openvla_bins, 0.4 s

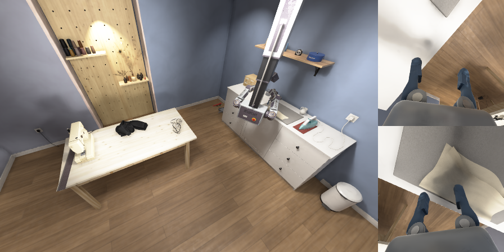R 1207 -329 2152, 0 74 67, 96 19 -20, 49. L 1022 -433 2225, 0 74 68, -61 53 -58, 72. Base. Camera 1303, 0 -74 -68

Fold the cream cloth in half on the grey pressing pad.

129 131 138 128 168 165 146 128 128 128 128 128 128 253 128 128 128
